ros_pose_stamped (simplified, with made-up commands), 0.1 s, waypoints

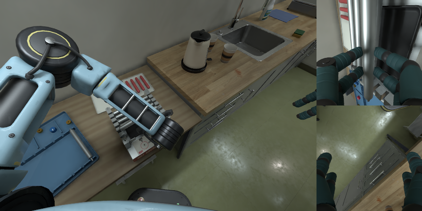R 328 -388 1071, 0 0 -100, 21 98 0, 112, tips 19 -66 131, 19 66 131, -19 66 131, -19 -66 131. L 406 102 859, 56 50 -66, -50 -43 -75, 12, tips 19 13 130, 19 -16 130, -19 -15 130, -19 13 130. Base. Camera 126 3 1344, 58 5 -81, 8 -100 0
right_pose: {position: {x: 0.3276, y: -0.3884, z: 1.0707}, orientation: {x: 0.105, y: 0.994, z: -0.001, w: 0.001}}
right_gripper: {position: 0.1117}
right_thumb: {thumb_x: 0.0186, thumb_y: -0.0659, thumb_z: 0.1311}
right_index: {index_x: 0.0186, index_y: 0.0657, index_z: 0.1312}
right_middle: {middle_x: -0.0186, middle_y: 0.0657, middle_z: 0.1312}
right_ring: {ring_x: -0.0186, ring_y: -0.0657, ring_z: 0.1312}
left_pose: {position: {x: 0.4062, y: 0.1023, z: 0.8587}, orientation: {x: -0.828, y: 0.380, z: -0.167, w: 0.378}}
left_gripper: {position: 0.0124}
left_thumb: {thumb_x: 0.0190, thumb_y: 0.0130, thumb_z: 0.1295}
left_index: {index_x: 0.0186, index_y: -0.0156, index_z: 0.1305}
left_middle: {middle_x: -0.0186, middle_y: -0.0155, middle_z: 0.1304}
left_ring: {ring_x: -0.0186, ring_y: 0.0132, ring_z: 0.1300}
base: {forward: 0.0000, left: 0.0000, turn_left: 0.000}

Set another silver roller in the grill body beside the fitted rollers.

right_pose: {position: {x: 0.3272, y: -0.3873, z: 1.0711}, orientation: {x: 0.105, y: 0.994, z: -0.002, w: 0.002}}
left_pose: {position: {x: 0.4086, y: 0.0955, z: 0.8539}, orientation: {x: -0.816, y: 0.394, z: -0.181, w: 0.382}}
left_gripper: {position: 0.0004}
left_thumb: {thumb_x: 0.0180, thumb_y: -0.0140, thumb_z: 0.1145}
left_index: {index_x: 0.0186, index_y: 0.0273, index_z: 0.0980}
left_middle: {middle_x: -0.0186, middle_y: 0.0262, middle_z: 0.0980}
left_ring: {ring_x: -0.0186, ring_y: -0.0277, ring_z: 0.0991}
base: {forward: -0.0002, left: 0.0000, turn_left: 0.000}
